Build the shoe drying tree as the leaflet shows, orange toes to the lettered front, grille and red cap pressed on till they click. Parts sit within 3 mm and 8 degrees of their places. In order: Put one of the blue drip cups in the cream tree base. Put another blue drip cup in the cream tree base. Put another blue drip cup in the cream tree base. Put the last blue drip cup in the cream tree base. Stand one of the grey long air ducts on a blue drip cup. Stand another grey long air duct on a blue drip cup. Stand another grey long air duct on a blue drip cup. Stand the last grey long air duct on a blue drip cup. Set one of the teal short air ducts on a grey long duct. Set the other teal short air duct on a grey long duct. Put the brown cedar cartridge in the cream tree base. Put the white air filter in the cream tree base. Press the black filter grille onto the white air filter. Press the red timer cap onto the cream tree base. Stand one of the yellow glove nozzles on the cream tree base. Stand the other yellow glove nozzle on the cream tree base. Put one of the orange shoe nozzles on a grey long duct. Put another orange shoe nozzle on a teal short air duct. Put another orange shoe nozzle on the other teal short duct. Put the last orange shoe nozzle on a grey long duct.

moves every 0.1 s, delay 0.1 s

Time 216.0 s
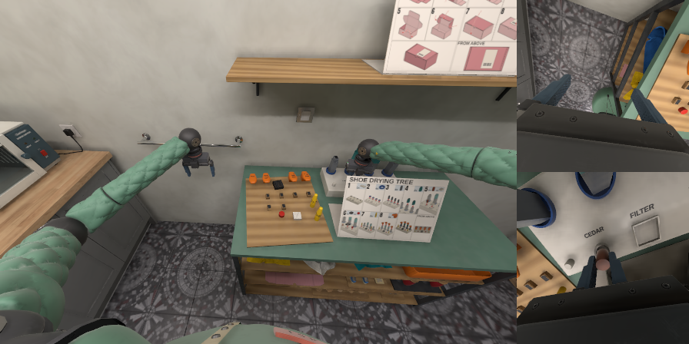C545 R628683413500600500598500478023e673572307 L432665404500600500600500501110e357631303

hold
R498498499
hold
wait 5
R499499499
R499501499
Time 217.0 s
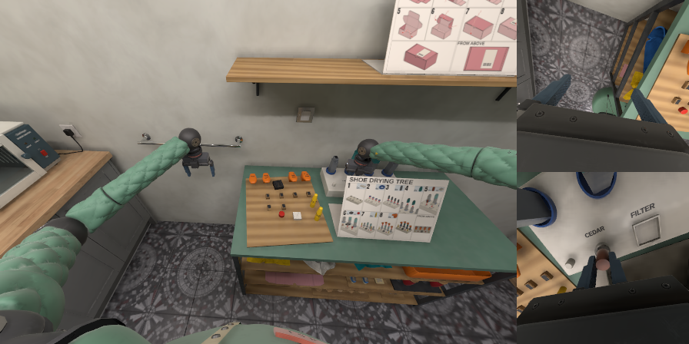C545 R628683413500600500598500478023e672572307 L432665404500600500600500501110e357632303

R499503499
R499504499
R499504499
R499504499
R499503499
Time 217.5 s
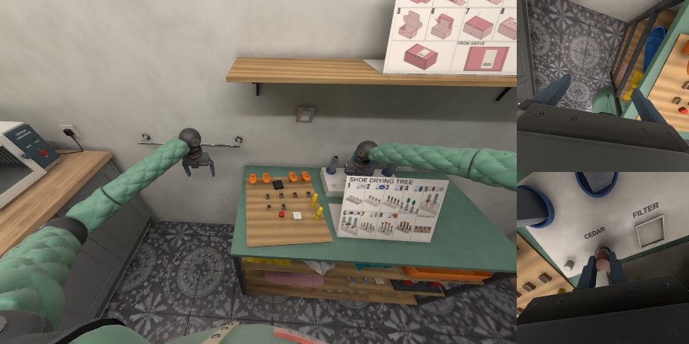C545 R628686413500600500598500478023e672573307 L432665404500600500600500501110e357631303

R499504499
R499504499
R499505498
R499505498
R499504499
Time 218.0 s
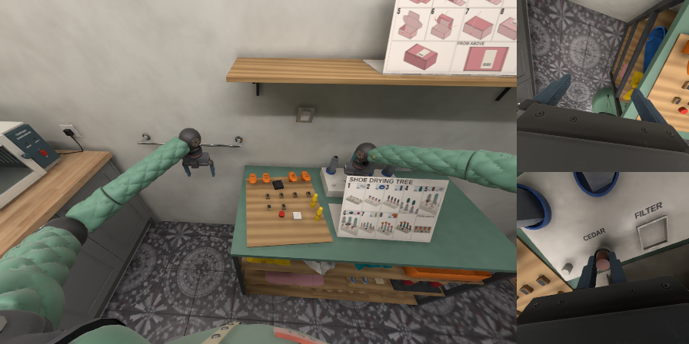C545 R628689413500600500598500478023e671575308 L432665404500600500600500501110e357632303

hold
hold
R499500498500500500517
R499498498
hold
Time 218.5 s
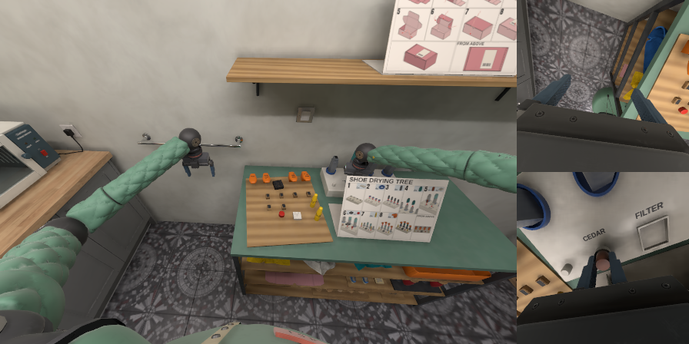C545 R628689413500600500598500478024e671575308 L432665404500600500600500501110e357632304

R499496499
R499489499
R497479498
R492465497
R485455497e498483506
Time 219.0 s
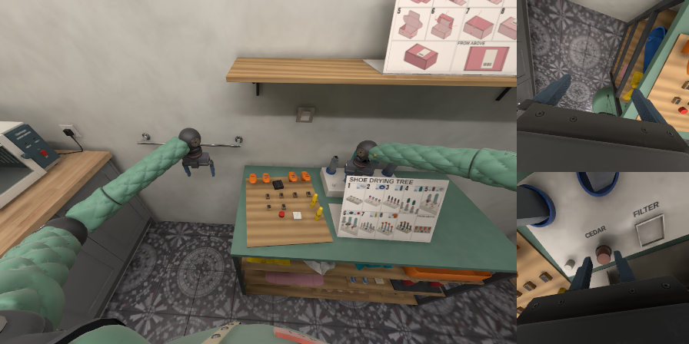C545 R626681413500600500598500478040e673571306 L432665404500600500600500501110e357631303

R473456495
R462466492
R454477487
R450486483
R450494479499498500500e488501515
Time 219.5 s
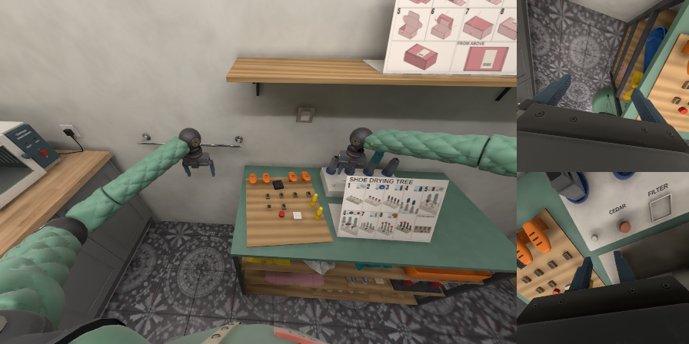C545 R607666408500600500598500478040e672564308 L432665404500600500600500501110e357632303

R451499476499496501500e488501515
R452503473500494501500e487502516
R453506472500493500516
R456509472500493500500
R457514471500493500500
